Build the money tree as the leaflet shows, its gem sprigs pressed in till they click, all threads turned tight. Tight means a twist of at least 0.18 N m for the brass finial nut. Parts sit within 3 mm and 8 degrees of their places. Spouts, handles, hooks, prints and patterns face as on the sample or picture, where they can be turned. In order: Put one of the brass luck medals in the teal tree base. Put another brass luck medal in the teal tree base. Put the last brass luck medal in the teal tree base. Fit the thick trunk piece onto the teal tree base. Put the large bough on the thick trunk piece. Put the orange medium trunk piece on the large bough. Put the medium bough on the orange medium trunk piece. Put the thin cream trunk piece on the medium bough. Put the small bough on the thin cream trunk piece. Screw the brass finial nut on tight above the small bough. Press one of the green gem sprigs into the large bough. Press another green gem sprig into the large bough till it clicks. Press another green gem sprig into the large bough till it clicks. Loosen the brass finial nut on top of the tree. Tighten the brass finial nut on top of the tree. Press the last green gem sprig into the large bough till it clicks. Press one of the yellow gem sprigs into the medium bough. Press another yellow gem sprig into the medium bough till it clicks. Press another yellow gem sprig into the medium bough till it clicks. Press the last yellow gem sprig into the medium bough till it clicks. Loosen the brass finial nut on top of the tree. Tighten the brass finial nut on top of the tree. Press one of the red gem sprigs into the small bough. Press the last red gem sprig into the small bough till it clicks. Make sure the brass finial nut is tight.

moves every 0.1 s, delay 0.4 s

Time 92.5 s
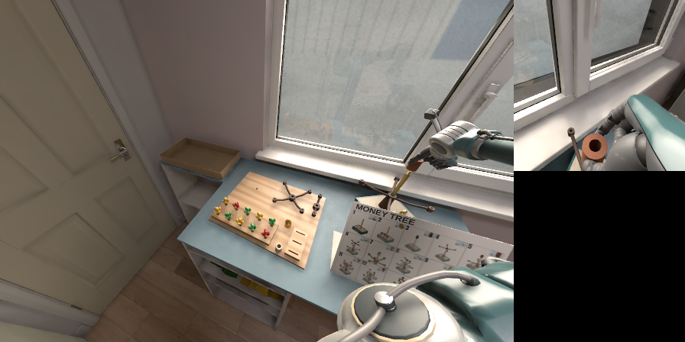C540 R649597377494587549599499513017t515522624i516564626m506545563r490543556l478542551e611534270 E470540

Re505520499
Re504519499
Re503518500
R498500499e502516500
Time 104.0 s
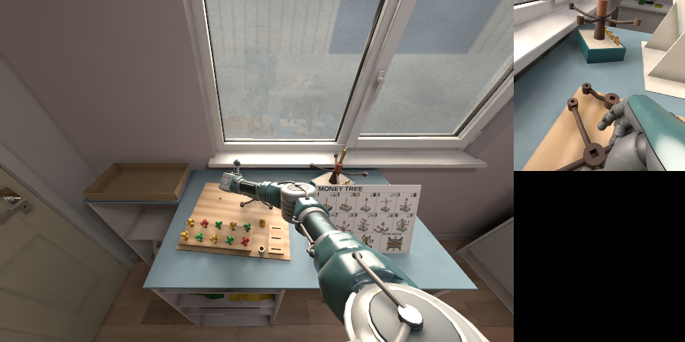C540 R499663400505587549600500491035t515513624i515581626m506543574r490541566l478539559e528596325 E470540

R500508498t500503500i500493499
R500504498t500504500i500493499
R500502498t500504500i500494500
Rt500504500i500499500
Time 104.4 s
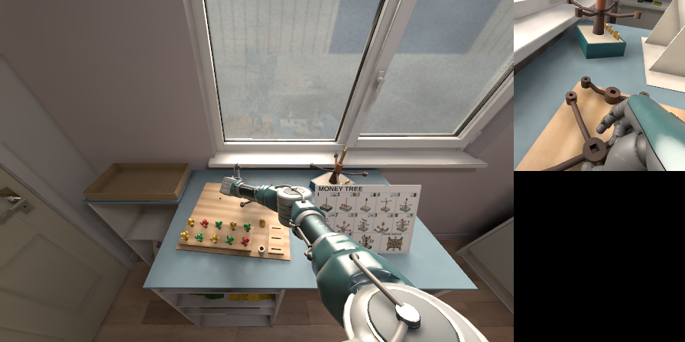C540 R499669400505586550599500490025t515519624i515574626m506543574r490541566l478539559e526598324 E470540

Rt500501500
Rt500506499i501494498m500500499r500500499l501500499
Rt500511498i501488497m500500497r500500497l501500497
Rt501516496i502483495
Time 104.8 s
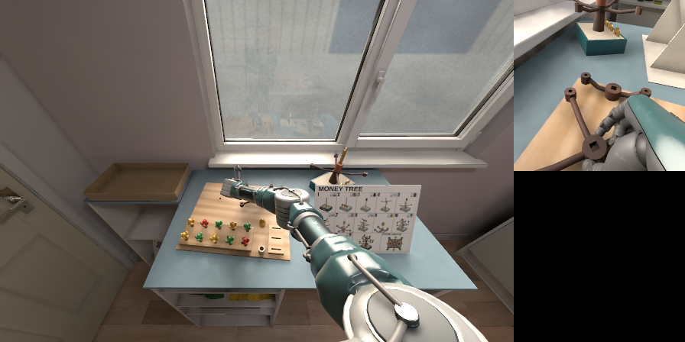C540 R499671400505586550599500490019t515522624i515568626m506543574r490541566l478539559e524599323 E470540

Rt502520495i503481495m500500497r500500497
R499497498i503481494m500500497r500500497l501501497
R499490498t502521494i503480494m500500497e502493504
R500481499m500500497r500500497
R503473499t502519495i503482494m500500497r500500497l500500498
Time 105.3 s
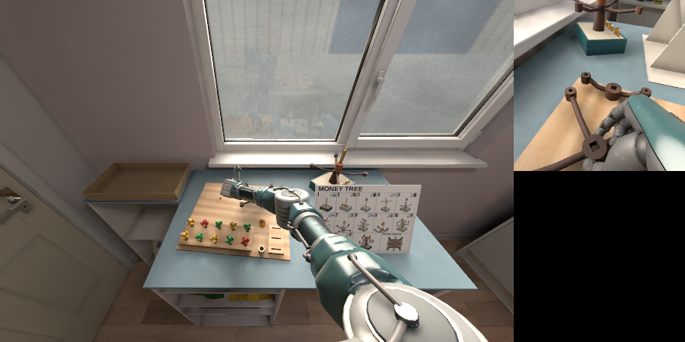C540 R499671400505586550599500490017t515523624i515567625m506543572r490541564l479539557e524599323 E470540

R509469500t501516496i502483495m500500497l500500498
R522465503500501500500t501514497i502485496m500500497r500501497l500500498
R533463506500502500500t501516496i502483495m500500497l500501498
R540464507500502500500t501519495i503481494m500501498r500501498
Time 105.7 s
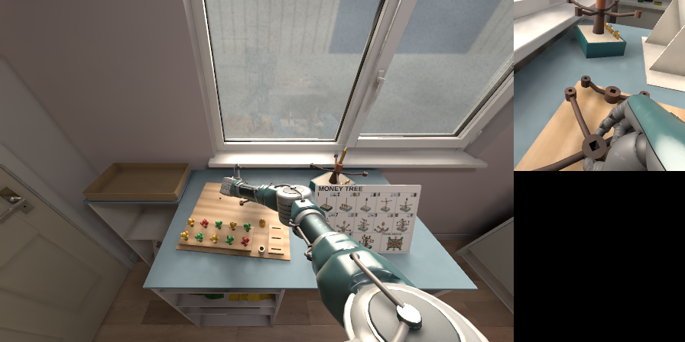C540 R499667400505586550599500490016t515524624i515567625m507543568r490541561l479540554e526597324 E470540

R542467507500502500500t502521494i504479493m500501498r500501498l500501499e535480503
R543468508500502500500m500501499l500501499
R543469507500502500500r500501499
R544469507500503500500t501517496i501483495r500501499
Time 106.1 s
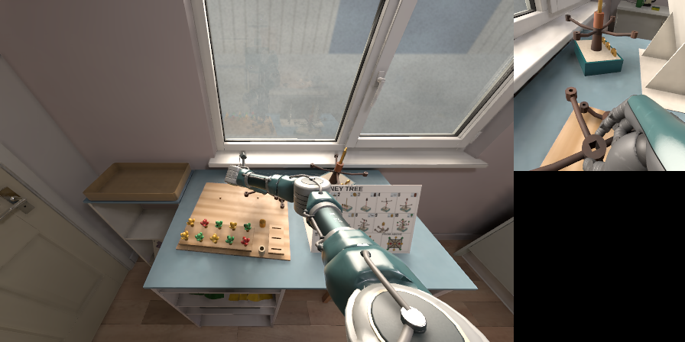C540 R508652402506586550599500489016t515524624i515567625m507544565r490541558l479540552e539591327 E470540

R545470508t501511498i500489497
R545470508500502499500t501509498i500491498
R545471508500503499500e522482495
R545471508500503500500
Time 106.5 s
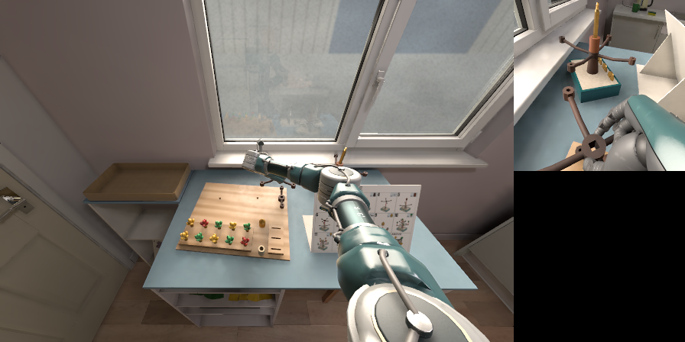C540 R527639405507586550599500486016t515524624i517567625m507545563r490542556l478542551e555582327 E470540

R545471508500502500500
R545472507500502500500
R546472507500502500500
R546473508501502500500
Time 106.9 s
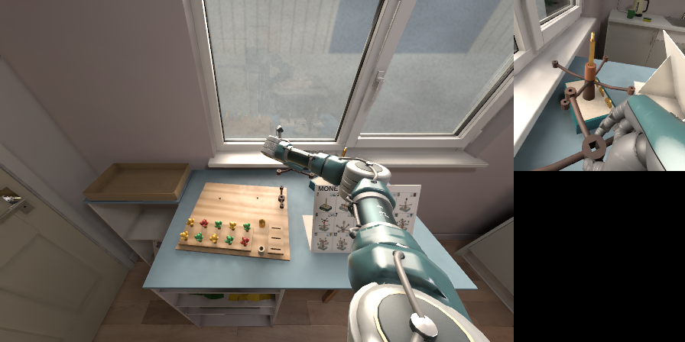C540 R547626409509587549598500482017t515524624i515567625m507545563r490543556l478542550e567575325 E470540

R546474508501502499500
R546474508500502499500
R547475508500502500500
R548477508501502500500e500490502
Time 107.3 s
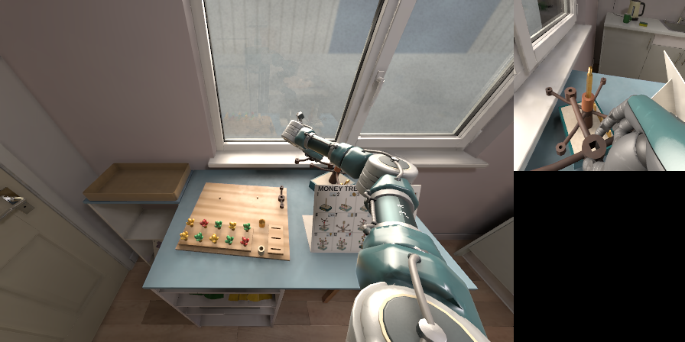C540 R567614414510587549598500479017t515524624i515567625m507545563r490543556l478542550e575570321 E470540

R546482507501502499500t501510498i501489497e497490503
R535494504t501513497i502487496
R521505501500501500500t501515497i502485496
R508506499t502517496i503484496
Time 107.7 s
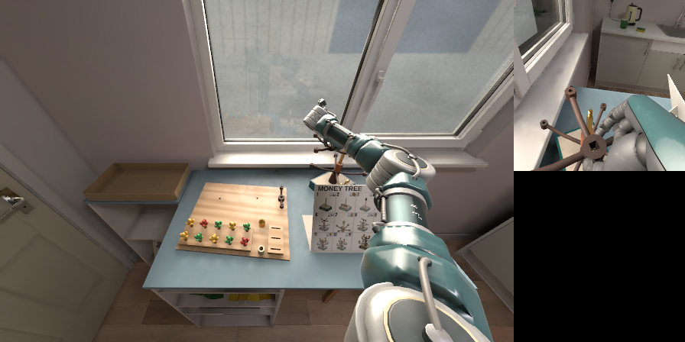C540 R585605418512587548597500477017t515524624i515567625m507545563r490543556l478542550e579566320 E470540

R501502498t501510498i501490498
R499499498501500499500t501509498i501491498
hold
R499499497500499500500
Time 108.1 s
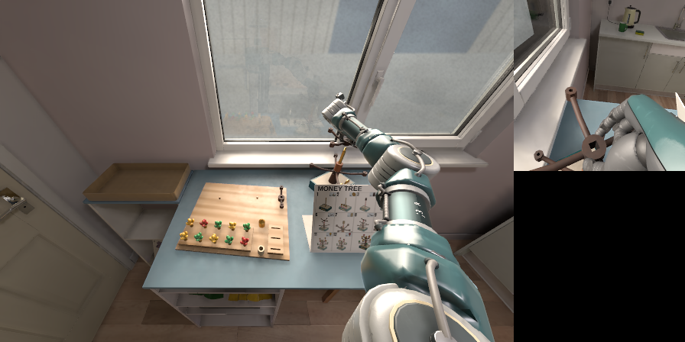C540 R603601421512587548597500475017t515524624i515567625m507545563r490543556l478542550e578564320 E470540

R500502496500496500500
R502504496500493500500
R502506496500494500500
R500507497
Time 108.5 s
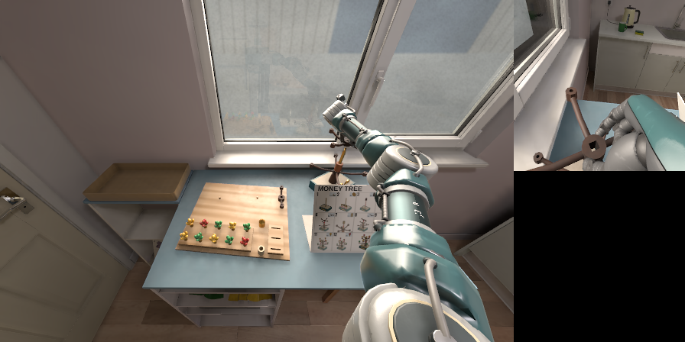C540 R604602421513586549597500474017t516524624i515567625m507545563r490543556l478542550e578564320 E470540

R498510498
R498511499
R499512498
R499515497
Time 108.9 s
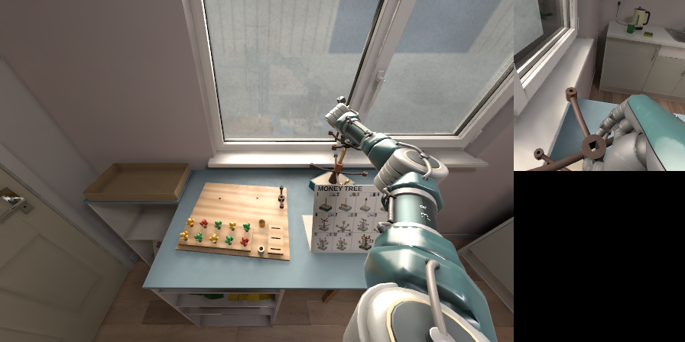C540 R604604421510587549598499482017t516524624i515567625m507545563r490543556l478542550e582565317 E470540

R500522497
R500529497
R499532497
R499531498
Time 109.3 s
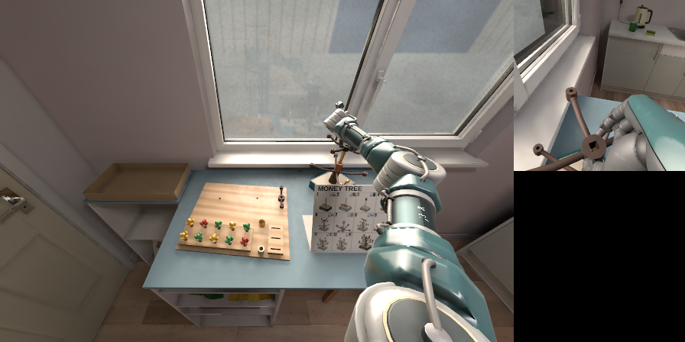C540 R604609421509587549598499482017t516524624i515567625m507545563r490543556l478542550e582566317 E470540

R499522498
R499512497
R500504497
R500500498t500509498
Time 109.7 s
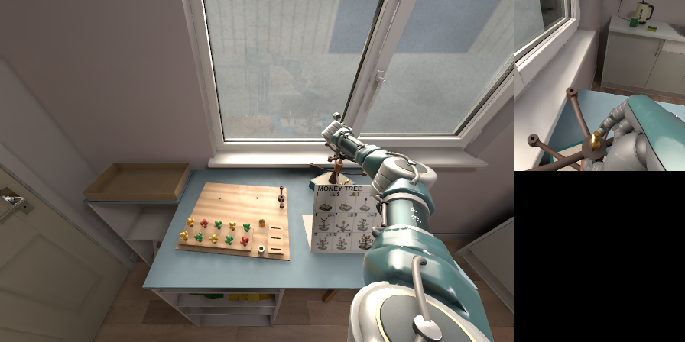C540 R604621421509587549598500482018t516523624i515567625m507545563r490543556l478542550e580571318 E470540

hold
hold
R499498498t500505499i501495499
R499496498t501500500i500500501
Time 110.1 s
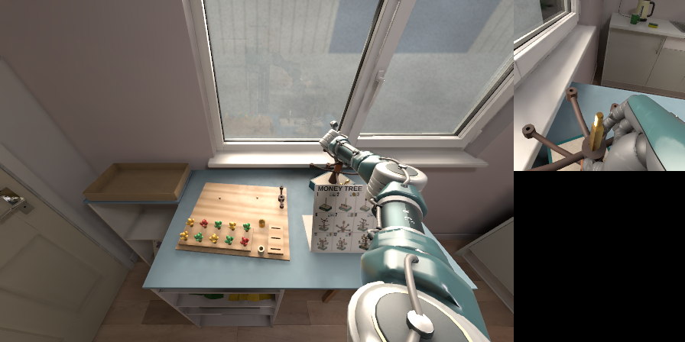C540 R604628421509587549598500482018t516523624i515567625m507545563r490543556l478542550e579574318 E470540

R499487497500499500500t501499500i500501500
R498478496500498500500t501498500i500502500
R494475492500496500500t500498500i500502499
R488476487500494500500t500495500i500506500m500499503r500499502l500499501e518487489
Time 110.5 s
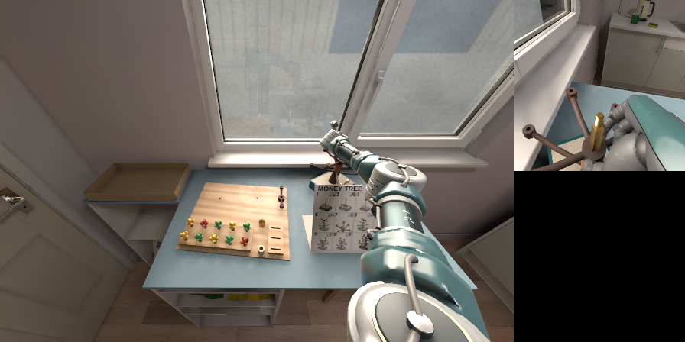C540 R604628421509587549598500482018t515523624i515567625m507545563r490543556l478542550e578574319 E470540

R484479483500492500500t499493500i500509500m500499506r500498506l500499503
R481484480500491501500r500499505l501498506
R478488477500491501500t500497500m500500506r500499503l501499504
R475489476500490500500i500502500m500500506r500499505
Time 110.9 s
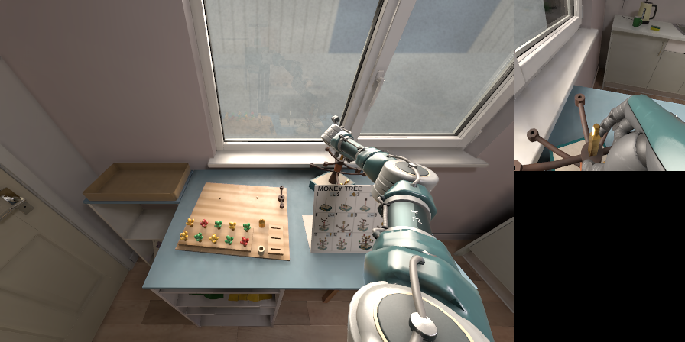C540 R603621420508587549599500485021t516521624i515569625m507545563r490543556l478542550e583571316 E470540

R472490474500489500500r500499505l500500502
R470492472500488501500
R468494469499486501500
R466494467499485500500l500500502
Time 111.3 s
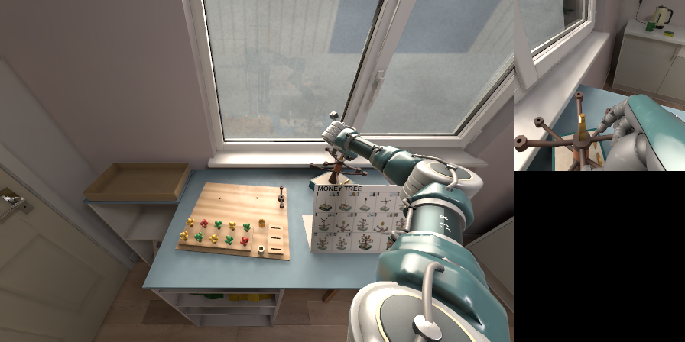C540 R595614412501586550600500498031t515515624i515578625m507544569r490541561l479540555e593565308 E470540

R464494465500483500500
R462496464500482501500
R462497464499482501500l500500501
R462497464499482501500
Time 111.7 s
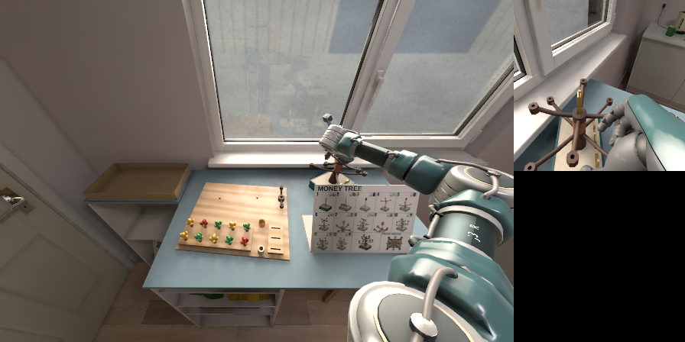C540 R582610401492586550599500516031t515515624i515579625m507544574r490540565l478540557e600562299 E470540

R462498465500482500500
R463499465500482500500
R463500466499481501500
R463501466499481501500
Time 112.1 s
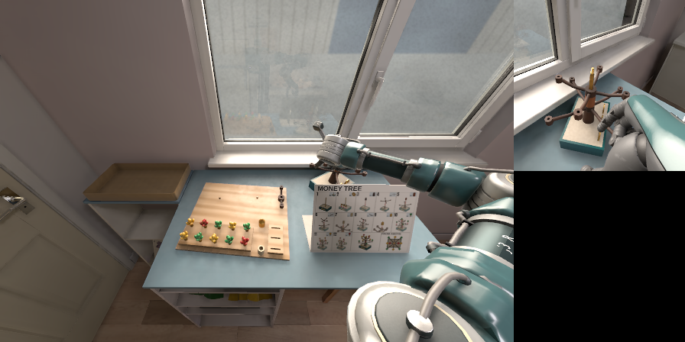C540 R565608386480586546591500541031t515515624i515579625m507544574r490540566l478540559e606558291 E470540

R464504466500482500500
R463506466500482500500e504500494
R463509466500482501500
R463512467500482501500
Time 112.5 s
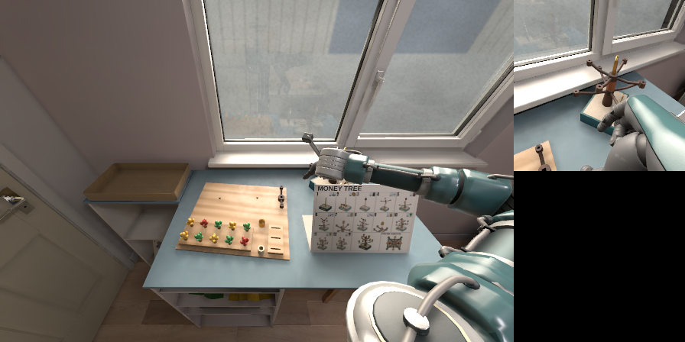C540 R549608371468586539577500564031t515515624i515579625m507544574r490540566l478540559e609555285 E470540

R465517467499482500500
R465520468499481500500
R466526469500481500500
R469531471500482500500
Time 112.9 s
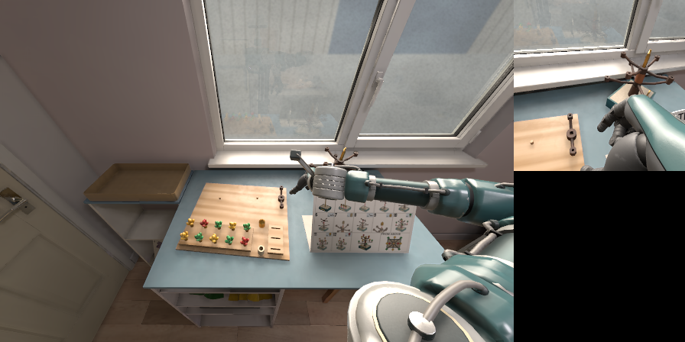C540 R532611356459586529557499582031t515515624i515579625m507544574r490540566l478540559e610555284 E470540

R472537474500483500500
R475541478500483500500
R480546482500483500500
R485549485500484500500
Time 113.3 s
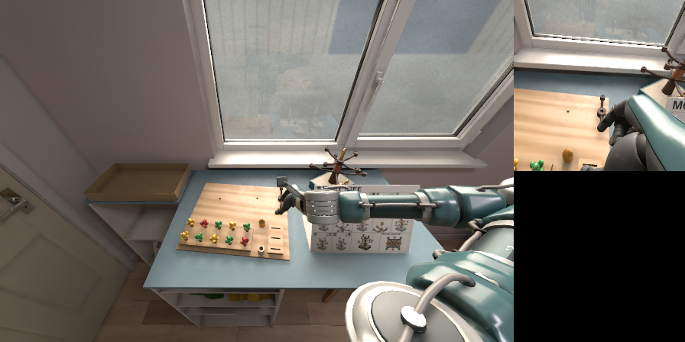C540 R517620342453587516532500595031t515515624i515579625m507544574r490540566l478540559e608557288 E470540

R490550489500485500500
R494549493499487500500
R497540495499490500500
R499528497500493500500
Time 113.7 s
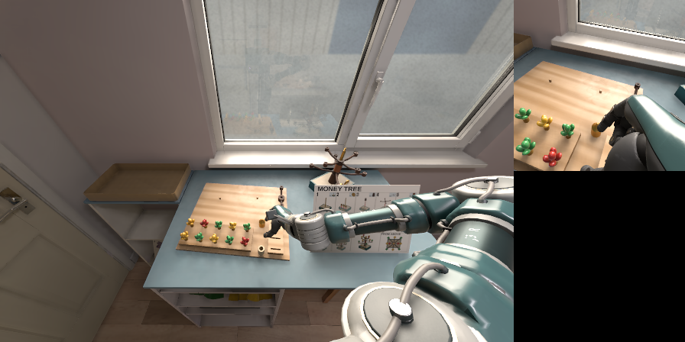C540 R506638333450587504506499600031t515515624i515579625m507544574r490540566l478540559e603564296 E470540

R500514498
hold
hold
hold
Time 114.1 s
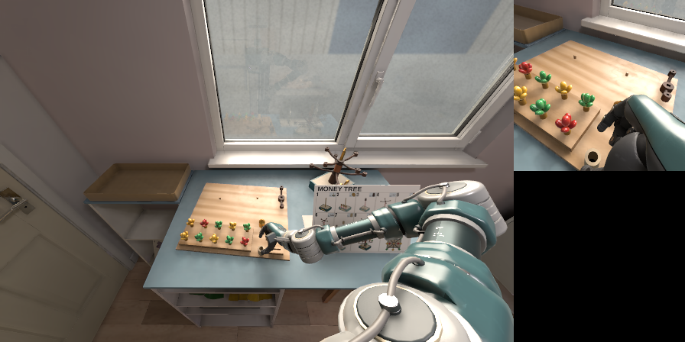C540 R503659329450586493487500599031t515515624i515579625m507544574r490540566l478540559e599572301 E470540

hold
hold
R500499500
hold
hold
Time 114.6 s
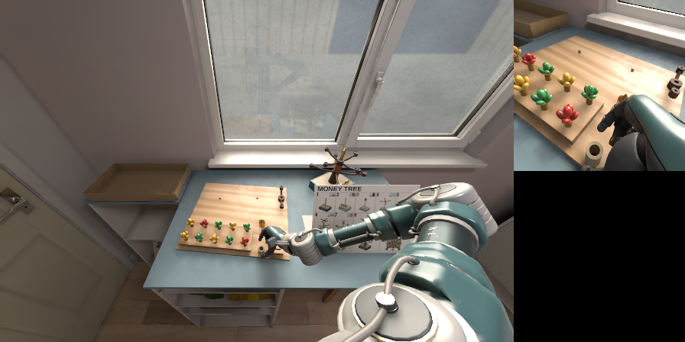C540 R503663329451587492484500599031t515515624i515579625m507544574r490540566l478540559e598574302 E470540

R499500499
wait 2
R500503499t500505500i501495500
R499508498
R499511498t500505500i500495500
R499511498t500504500i500495500
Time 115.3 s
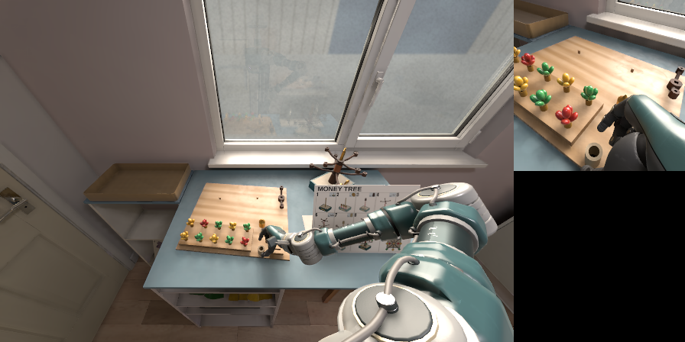C540 R503663329451587492484500599031t515515624i515579625m507544574r490540566l478540559e598574302 E470540

R499509499501499500500t500504500i500495500
R500507499t500504500i500495500
R500504499t500504500i500495500
R500502499t500504500i500495500
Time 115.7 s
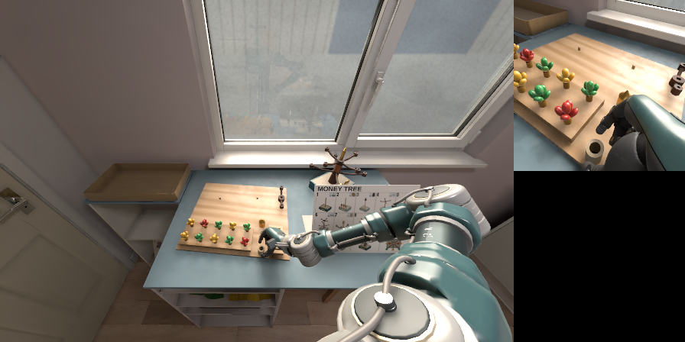C540 R503666329450587492484500599024t515519624i515574625m507544574r490540566l478540559e597576302 E470540

R499501499t500504500i500495500
Rt499504500i500495500
Rt499504500i500494500
Rt500503499i500496499
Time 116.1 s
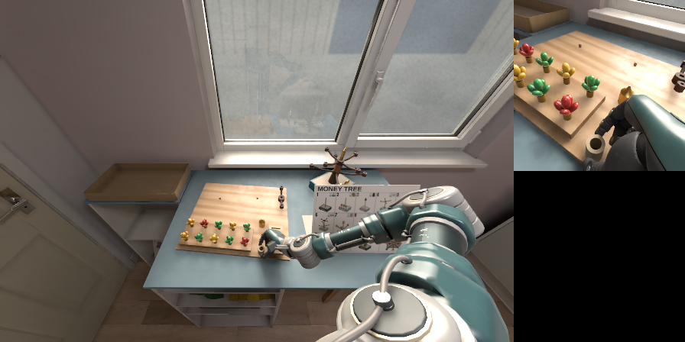C540 R503669329450586492483499599018t516523624i515568626m507544574r490540566l478540559e596578303 E470540

Rt501508498i501492497m500500499r500500499l501500499
Rt501514496i502487495m500500497r500500497l501500497
R500500498t501515496i502487496
Rt501515496i502487496m500500497r500500497
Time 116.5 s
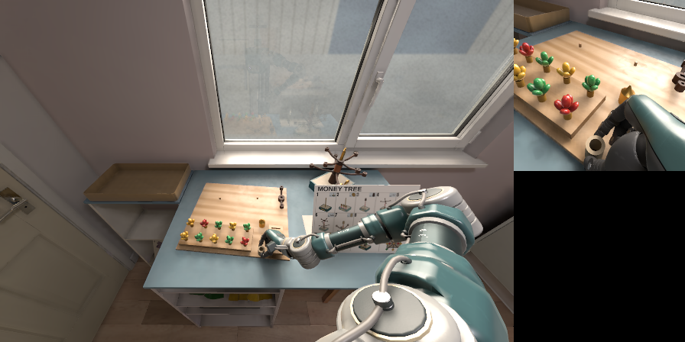C540 R503670330450587492483499599012t515526625i515564626m507544574r490540566l478540559e596578303 E470540

Rm500500497r500500497l500500498
Ri502486496m500500497l500500498
Rm500500497r500500497l500501498
hold
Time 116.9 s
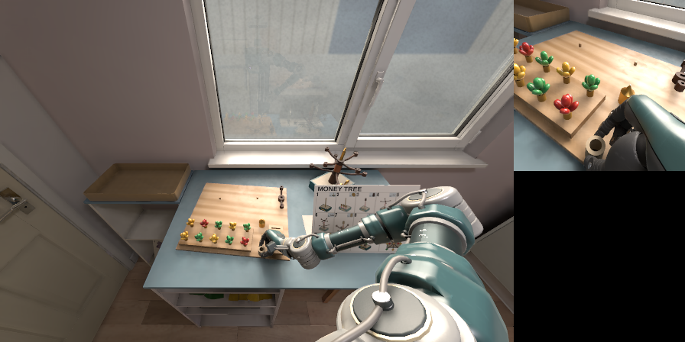C540 R503670329451587492483499599011t515527624i515563625m507544571r490540563l479540557e596578303 E470540

R500494499500501500500t501515496i502485495m500500497r500501497l500501498
R500484499500502500500
R500470500500504500500
R501458501500508500500t502516496m500500497r499501498l500501498
R505450503500510500500
